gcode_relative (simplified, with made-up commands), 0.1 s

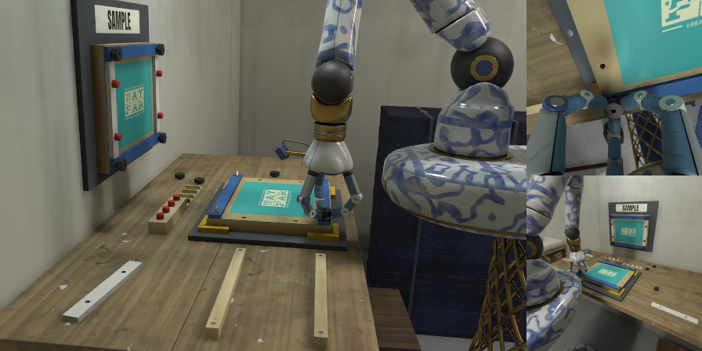R 343 120 52, -1 -1 -100, -70 -72 1, 21, tips 0 -20 133, 16 9 132, -16 10 132. Base. Camera 362 1056 384, 10 -96 -27, -99 -12 3

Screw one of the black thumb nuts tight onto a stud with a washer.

G91 G1 X0.1 Y0.2 Z0.6 A0.1 B0.0 C-12.3 S5.3
M100 (middle) -0.4 0.5 1.4
